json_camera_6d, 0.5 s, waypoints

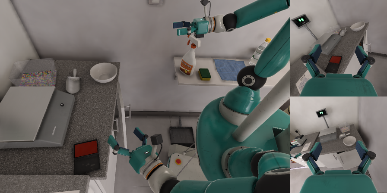R 129 -295 739, -99 9 5, -2 -59 80, 96. L -73 123 564, -63 -56 54, 70 -10 71, 96. Camera 1048, 5 -65 -76
{"right": {"position": [0.129, -0.295, 0.739], "rotation": [-0.102, -0.800, -0.592, -0.015, -0.594, 0.805], "gripper": 0.096}, "left": {"position": [-0.073, 0.123, 0.564], "rotation": [0.345, -0.822, -0.454, 0.697, -0.100, 0.710], "gripper": 0.096}}

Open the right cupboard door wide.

{"right": {"position": [0.108, -0.270, 0.764], "rotation": [-0.414, -0.711, -0.568, -0.019, -0.617, 0.787], "gripper": 0.096}, "left": {"position": [-0.073, 0.123, 0.565], "rotation": [0.345, -0.822, -0.454, 0.697, -0.100, 0.710], "gripper": 0.096}}
